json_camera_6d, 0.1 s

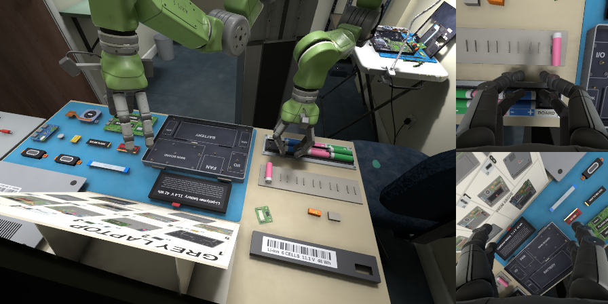R -211 -59 453, -17 78 60, -55 -58 60, 126, tips 18 -74 147, 18 74 147, -18 74 147, -18 -74 147. L 181 -10 614, -5 82 57, -98 -16 13, 23, tips 18 20 147, 18 -20 146, -18 -19 146, -18 20 147. Base. Camera 1337, 1 -64 -76
{"right": {"position": [-0.211, -0.059, 0.453], "rotation": [-0.818, 0.223, -0.531, -0.549, -0.580, 0.602], "gripper": 0.126, "thumb": [0.018, -0.074, 0.147], "index": [0.018, 0.074, 0.147], "middle": [-0.018, 0.074, 0.147], "ring": [-0.018, -0.074, 0.147]}, "left": {"position": [0.181, -0.010, 0.614], "rotation": [-0.195, 0.554, -0.810, -0.979, -0.155, 0.129], "gripper": 0.023, "thumb": [0.018, 0.020, 0.147], "index": [0.018, -0.020, 0.146], "middle": [-0.018, -0.019, 0.146], "ring": [-0.018, 0.020, 0.147]}, "base": [0.000, 0.000, 0.000]}

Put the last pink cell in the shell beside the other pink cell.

{"right": {"position": [-0.212, -0.059, 0.453], "rotation": [-0.818, 0.223, -0.531, -0.549, -0.580, 0.602], "gripper": 0.126, "thumb": [0.018, -0.074, 0.147], "index": [0.018, 0.074, 0.147], "middle": [-0.018, 0.074, 0.147], "ring": [-0.018, -0.074, 0.147]}, "left": {"position": [0.155, 0.008, 0.595], "rotation": [-0.168, 0.421, -0.892, -0.983, -0.141, 0.118], "gripper": 0.024, "thumb": [0.018, 0.020, 0.147], "index": [0.018, -0.020, 0.146], "middle": [-0.018, -0.020, 0.146], "ring": [-0.018, 0.020, 0.147]}, "base": [0.000, 0.000, 0.000]}
